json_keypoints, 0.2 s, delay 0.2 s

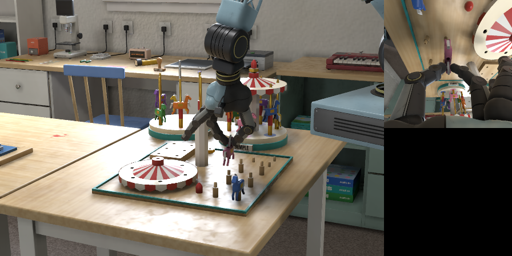R 400 264 128, 19 -26 -95, 91 42 7, 6, tips 0 -15 175, 30 116 164, 0 14 178, -30 116 163. Base. Camera -646 1410 575, 70 -67 -26, -70 -72 -1
{"arm": {"points": [377.6, 294.7, 241.7, 388.7, 258.4, 127.1, 411.9, 269.0, 128.8], "thumb": [0.0, -15.0, 175.5], "index": [30.3, 115.5, 164.3], "middle": [0.0, 13.9, 177.6], "ring": [-30.3, 116.4, 163.4]}, "base": [0.0, 0.0, 0.000]}

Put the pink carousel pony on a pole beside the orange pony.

{"arm": {"points": [444.3, 248.6, 320.6, 457.4, 213.3, 206.2, 475.7, 221.3, 207.6], "thumb": [0.0, -4.1, 171.5], "index": [30.3, 103.1, 172.6], "middle": [0.0, -2.7, 170.4], "ring": [-30.3, 103.7, 171.9]}, "base": [-0.2, 0.0, 0.000]}
